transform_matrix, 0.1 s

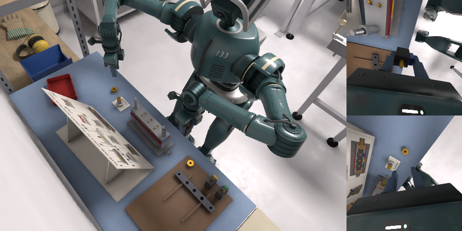R 390 -272 158, 1 0 -100, -72 -69 -1, 36. L 336 131 140, 0 0 -100, -100 -1 0, 46. Base. Camera 759 438 984, -41 -38 -83, -74 67 6
right matrix: 0.694 -0.720 0.010 0.390 -0.720 -0.694 0.003 -0.272 0.005 -0.009 -1.000 0.158; gripper: 0.036
left matrix: 0.007 -1.000 0.005 0.336 -1.000 -0.007 0.002 0.131 -0.002 -0.005 -1.000 0.140; gripper: 0.046
base: 0.000 0.000 0.000

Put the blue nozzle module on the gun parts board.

right matrix: 0.694 -0.720 0.010 0.390 -0.720 -0.694 0.002 -0.272 0.006 -0.008 -1.000 0.158
left matrix: 0.007 -1.000 0.002 0.342 -1.000 -0.007 0.007 0.182 -0.007 -0.002 -1.000 0.121; gripper: 0.040
